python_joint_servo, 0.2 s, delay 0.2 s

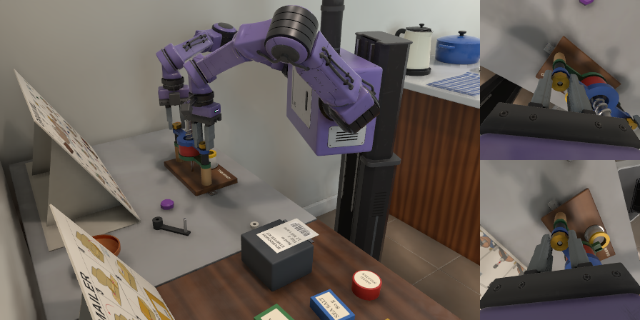R joints 110 31 77 94 -40 -104 1, 510 -95 147, 1 0 -100, -100 -3 -1, 29. L joints 140 23 49 110 -28 -76 -49, 435 78 148, 1 0 -100, 76 -65 1, 29. Torso joints 647. Base. Camera 489 1142 613, -13 -89 -44, -99 16 -2
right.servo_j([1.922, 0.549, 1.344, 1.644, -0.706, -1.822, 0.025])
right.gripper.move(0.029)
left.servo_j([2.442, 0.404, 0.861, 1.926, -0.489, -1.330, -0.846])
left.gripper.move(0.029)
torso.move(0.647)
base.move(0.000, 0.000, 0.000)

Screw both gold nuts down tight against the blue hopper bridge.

right.servo_j([1.947, 0.546, 1.312, 1.641, -0.689, -1.796, 0.136])
right.gripper.move(0.000)
left.servo_j([2.441, 0.404, 0.860, 1.925, -0.490, -1.330, -0.847])
left.gripper.move(0.000)
